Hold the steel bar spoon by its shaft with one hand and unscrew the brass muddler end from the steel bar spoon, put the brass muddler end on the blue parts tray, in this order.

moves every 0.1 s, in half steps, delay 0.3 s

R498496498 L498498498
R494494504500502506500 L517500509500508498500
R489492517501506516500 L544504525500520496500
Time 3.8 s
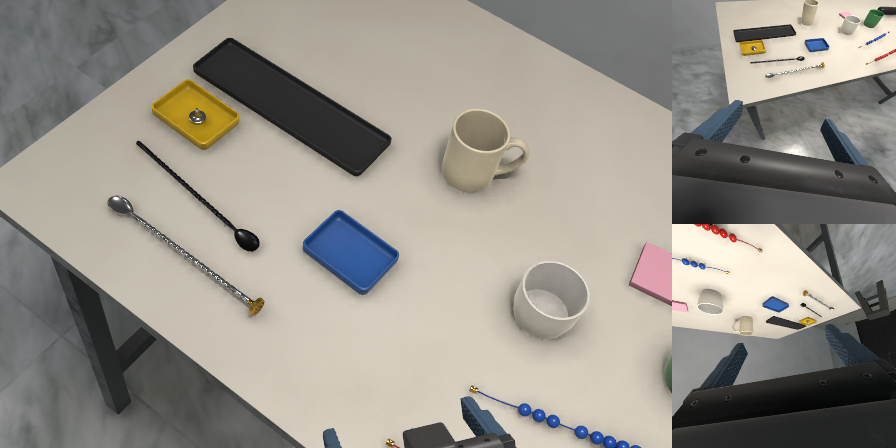C556 R525665312488567573403508476110e585716201 L393676361568559543545511412110e264727316

R486492527500510524500 L565510537500528494500
R484490531500512530460 L576512544499534492460
R482486533500514532460 L578514544499536492460
R482486533498512532460 L575512542500534494460
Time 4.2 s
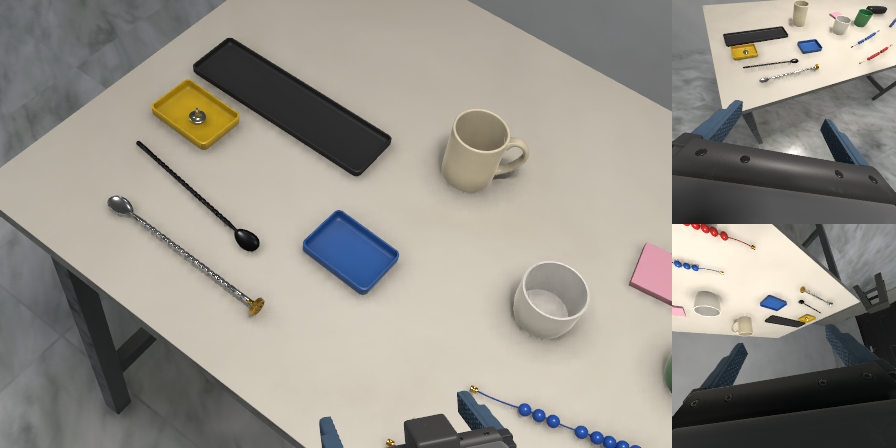C556 R524664314485566574402501479110e585716201 L399677364573558535537510408110e268728318

R481486534499512534460 L577514540498534494460
R482488531499512534468 L575518538497534492500e590518527
R481486534497510534500 L575520540497536492500e596516527
R481486534495510535500 L573522539498536494500e594506527
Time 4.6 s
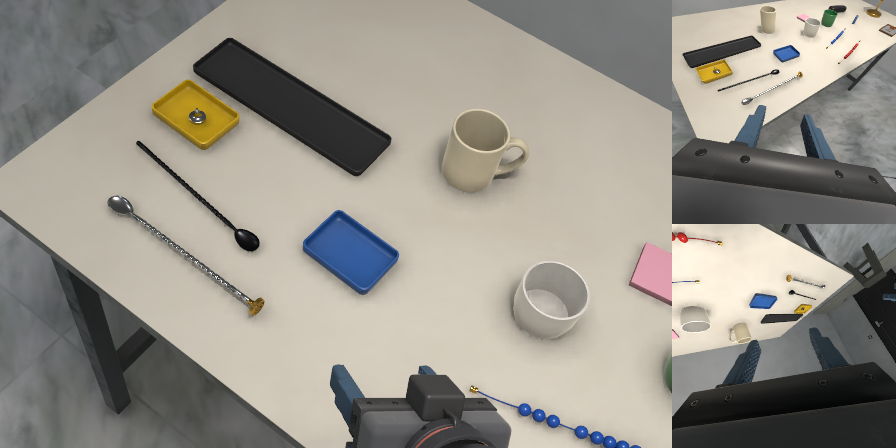C556 R520662322476562575403477489059e586711203 L416680375582555514512508401040e283731325

R482486533495510535500 L573524537498534494500e596500527
R482488531494510533500 L573528535496534494500
R482486531492508533500 L573532533496536494500
R482488529492508533500 L571536531496534494500
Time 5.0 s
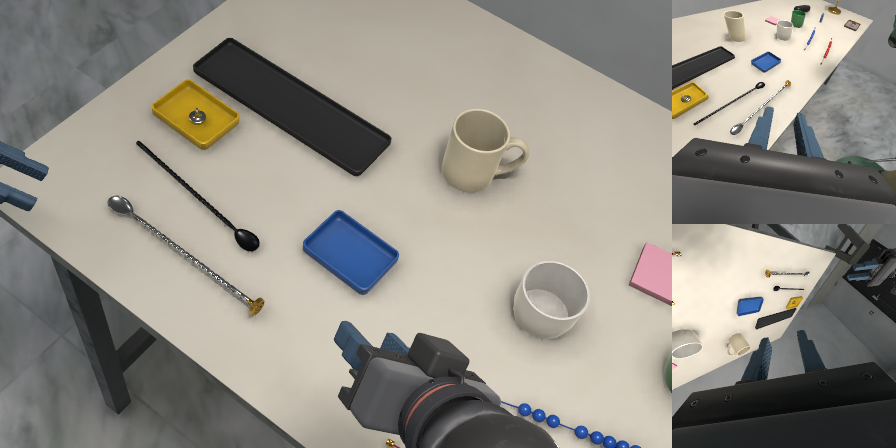C556 R517660330467557575412452498037e588706205 L433686384585551489485505401030e302733331

R482488527492508531500 L566542527496534496500
R484488523492506527500 L562546521496534496500
R486488521492504525500 L555552514494530496500
R487490519492504523500 L549560506496526498500
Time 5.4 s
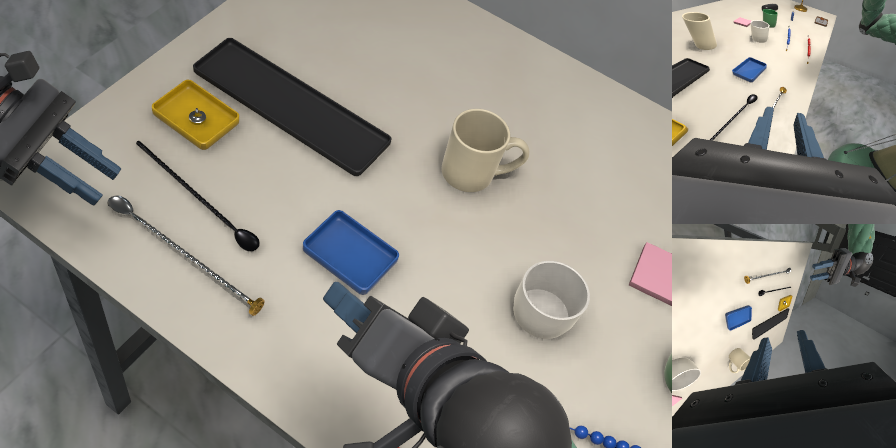C556 R513658338459553574427432507037e589700207 L449694391581546465459503409030e322731335

R489490517493504519500 L536558501498518500500
R489492513495502514500 L524550496500508500500
R492492507497502510500 L512534495
R496494502 L504514496
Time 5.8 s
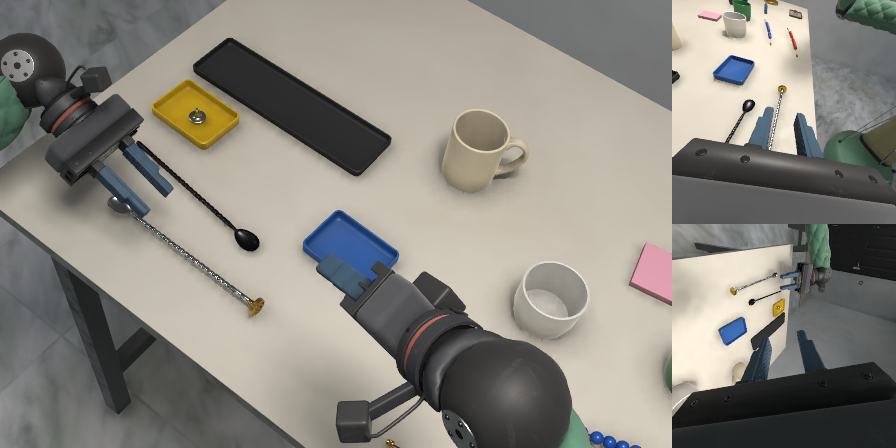C556 R511657343452550572440421515037e590694208 L461707394572543446440500420030e340728337

hold
hold
hold
hold
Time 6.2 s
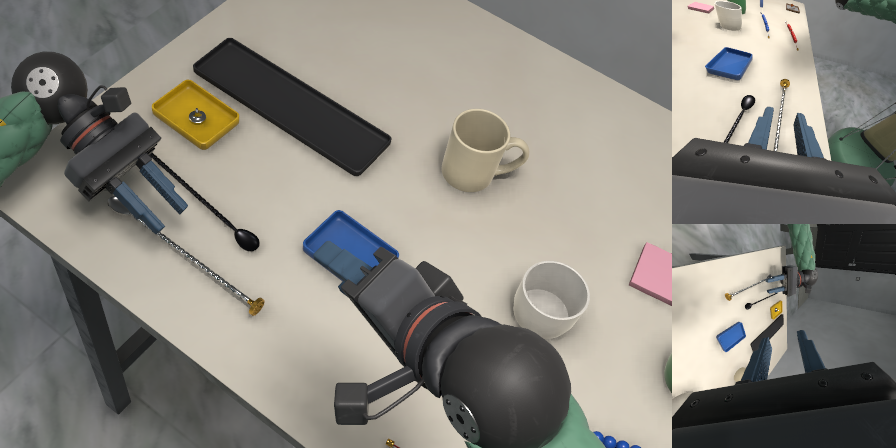C556 R510656345450548572445418517037e590690209 L464713394571543444438500421030e344730336

R496496496
R494494494 L494494498
L494492498
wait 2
R498496498
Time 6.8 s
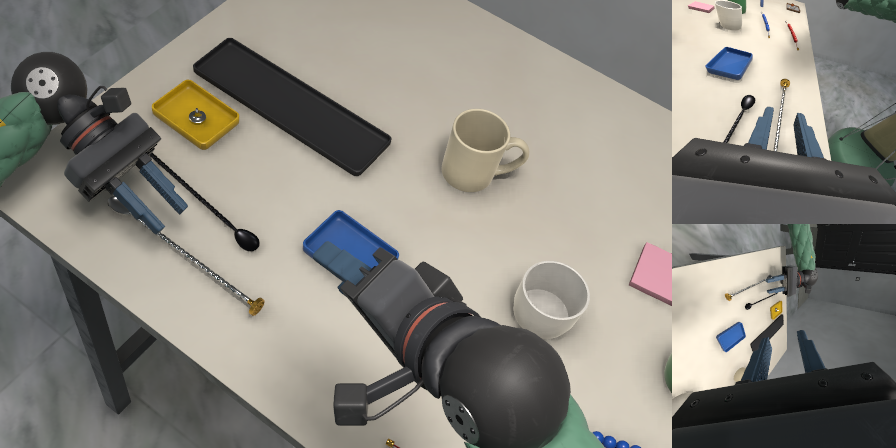C556 R510656344450548572445418517037e590690209 L464713394571543445438500421030e344730336

L498498498
L496516498
L494540502e515516491
L494554502
L494554500
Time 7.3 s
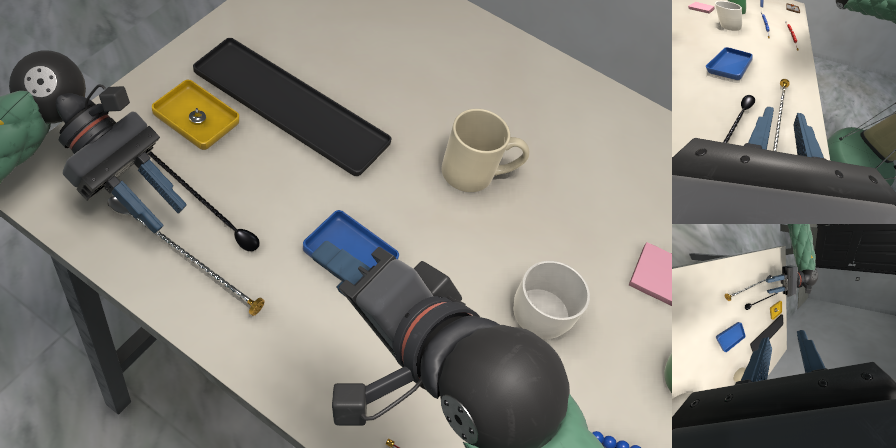C556 R510656344450548572445418517037e590690209 L464713394571543445438500421030e343730336

L494542500
L496528500
L498512498
hold
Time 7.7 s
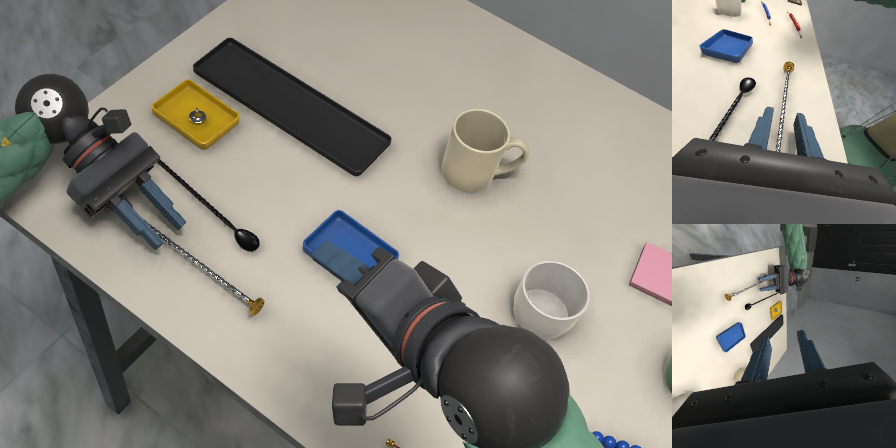C556 R510656344450548572445418517037e590690209 L463725395571543445438500421030e343735334

L500498498
hold
L500498498500500500470
hold
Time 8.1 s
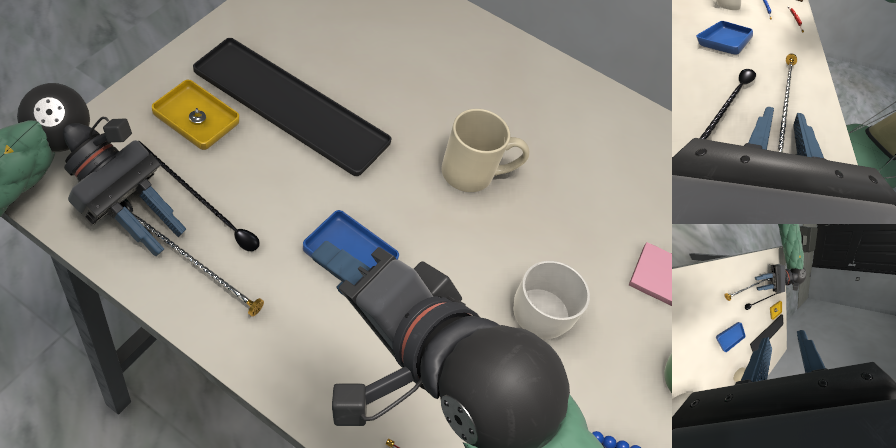C556 R510656344450548572445418517037e590690209 L463728395571543445438500421030e343737333

L498496498
hold
hold
hold
hold
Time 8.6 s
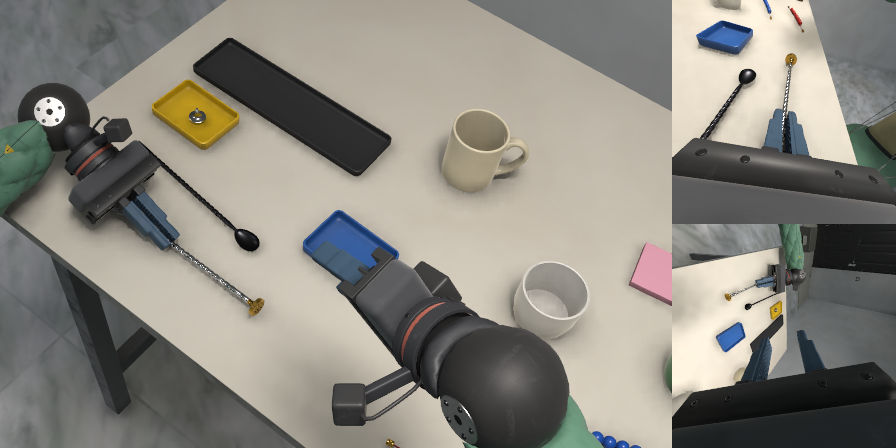C556 R510656344450548572445418517037e590690209 L463728395571543445438500421006e343737333

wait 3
R496492506482514527500 L500474498
R495488514464528555500 L498448498
R493486519455534570500 L498424498496500496500
R492484521451536572500 L498412498491500491500
R490486525446536574500 L500400498491500487500
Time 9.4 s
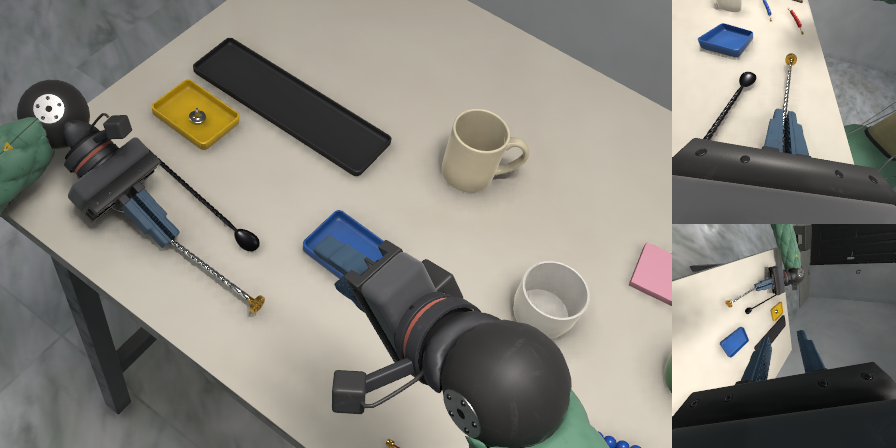C556 R510655346448548571459413528037e590689209 L463725395571543445439500421006e343736333

R488488527446534574500 L500400498491500487500
R486488527445532572500 L500402498489500487500e533476508
R482488529443530573500 L502398496489500485500
R480490530443528569500 L502402494491500487500
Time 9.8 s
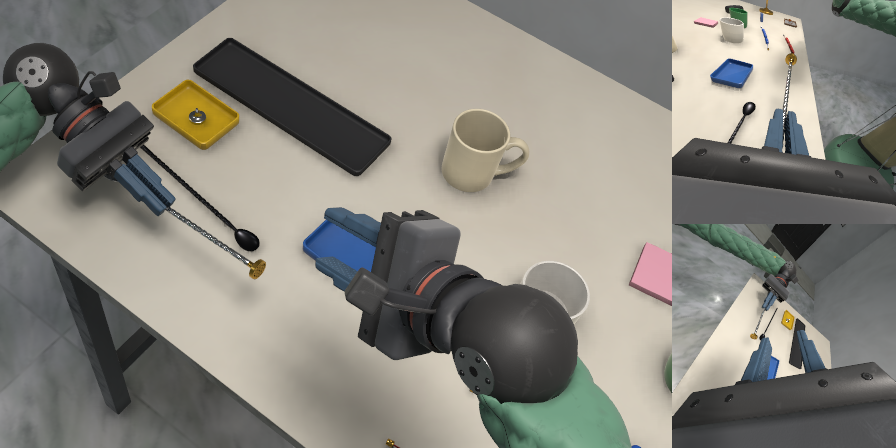C556 R508653351442544568517425564037e591680210 L463706395574536443439500421006e344730336

R480490530441526567500e494426523 L502402494491500487500
R478492528443522563500 L505408492489500487500
R478494528446518558500 L509410491489500487500
R480494524455514548500 L509428491493500490500
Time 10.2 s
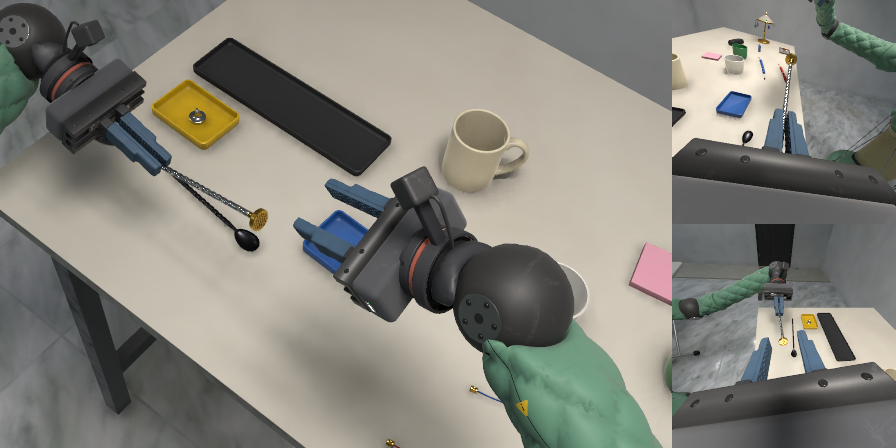C556 R505652358435540564558472576037e591665212 L463687395576525441439500421006e348725338

R485494517465510535500 L507448491495500492500
R488494507479506520500 L503468492
hold
L498496496500500498500
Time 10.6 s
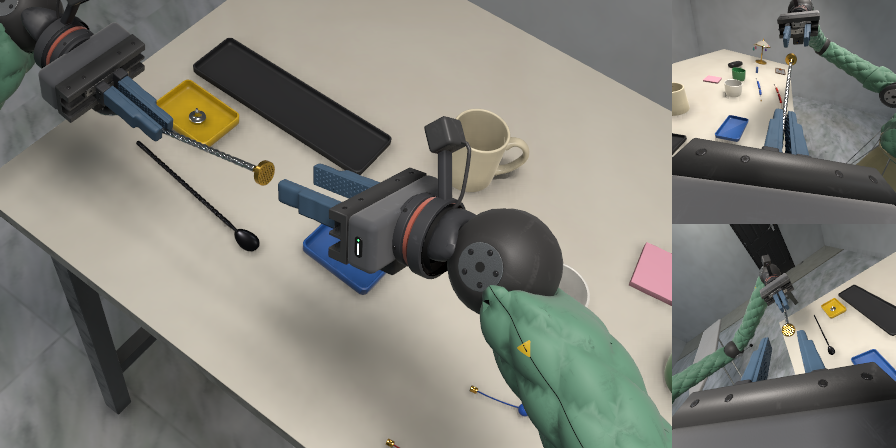C556 R501651365427535558568533565037e589653217 L465669393578515439439500421006e352720339

R500496496
L498496498
hold
hold
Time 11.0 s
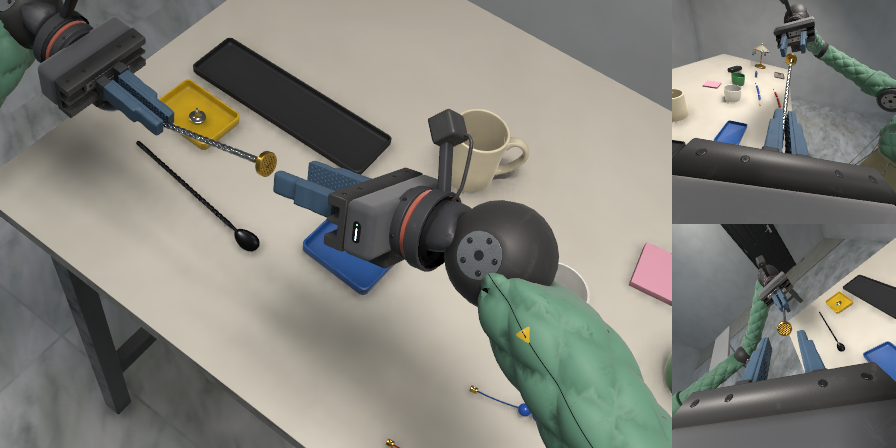C556 R500651366426534558567541562037e588650218 L466667393578513439438500421006e353719339

R500496494 L500496496
hold
hold
hold
R485502507
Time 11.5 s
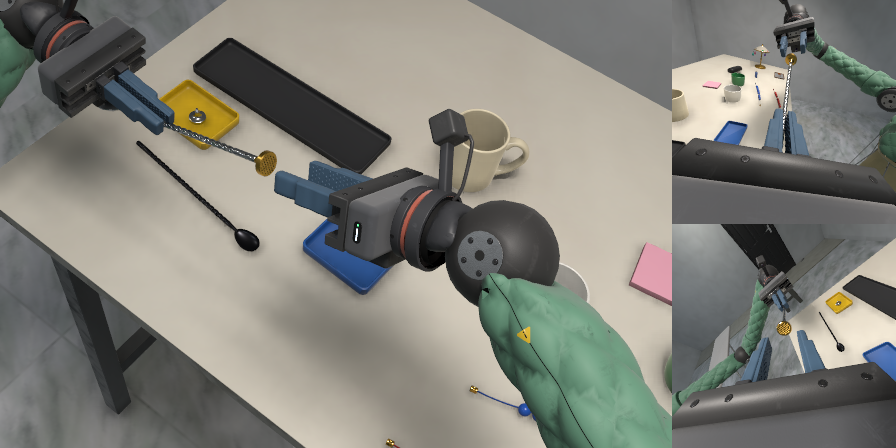C556 R500651366426534558567541562037e588650218 L466666393578512439438500421006e353719339

R471508516498502500500
R465510521
R467510519
R475508514 L498496498
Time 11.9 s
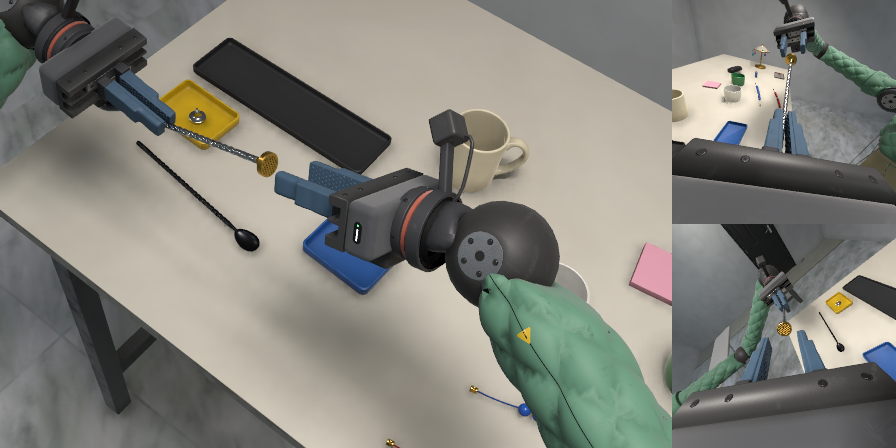C556 R500651366426534558567540562037e588649218 L466666393578513439438500421006e353719339

R483504509
R488500503
R494498498
hold
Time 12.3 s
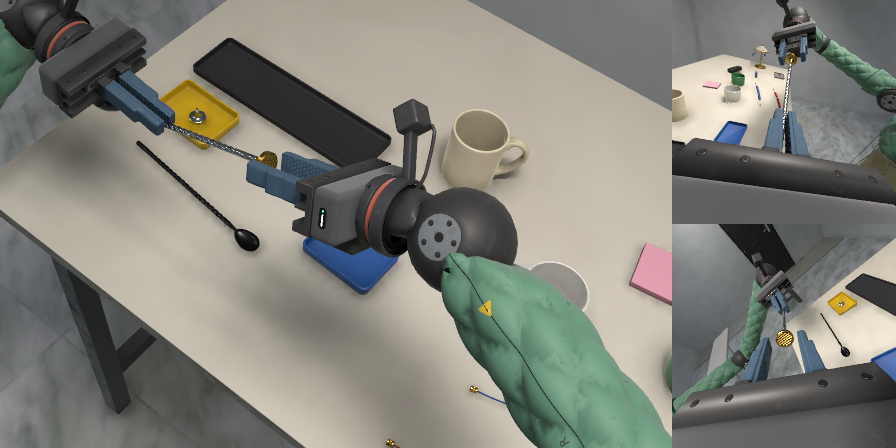C556 R493654371426535558568541561037e586641223 L466667393578512439438500421006e353719339

hold
R498496498500500500463
R498496500
hold
L498494498
